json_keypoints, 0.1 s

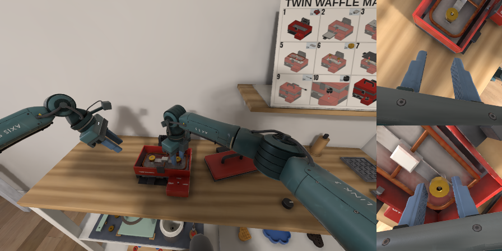R 510 78 70, 0 0 -100, 82 -57 0, 35. L 484 296 157, 19 -45 -87, -92 -39 0, 36. Base. Head 4 36. Camera 117 7 523, 81 6 -58, 7 -100 0
{"right": {"points": [508.9, 77.9, 189.9, 486.8, 94.0, 69.9, 532.2, 62.6, 70.0]}, "left": {"points": [461.4, 350.4, 261.1, 458.9, 285.2, 156.6, 510.1, 306.9, 156.6]}, "base": [0.0, 0.0, 0.000], "head": [0.073, 0.621]}

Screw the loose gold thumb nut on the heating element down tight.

{"right": {"points": [509.3, 77.6, 190.1, 482.2, 81.2, 70.0, 537.1, 75.2, 70.1]}, "left": {"points": [461.5, 350.2, 261.1, 458.9, 285.1, 156.6, 510.1, 306.8, 156.6]}, "base": [0.1, 0.0, 0.000], "head": [0.073, 0.624]}
